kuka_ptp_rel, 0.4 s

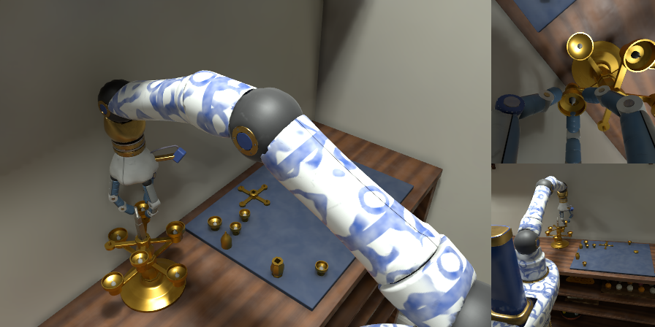R joints -1 54 0 55 0 70 -114, 678 6 176, 3 -1 -100, -42 91 -2, 29, tips 0 -24 146, 19 10 146, -19 11 146. Torso joints 585. Base. Camera 53 394 802, 52 -61 -60, -77 -64 -3

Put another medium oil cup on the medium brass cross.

PTP_REL {A1 -0.03, A2 0.59, A3 0.06, A4 0.52, A5 -0.06, A6 -1.12, A7 0.09}
GRIP(14.3)
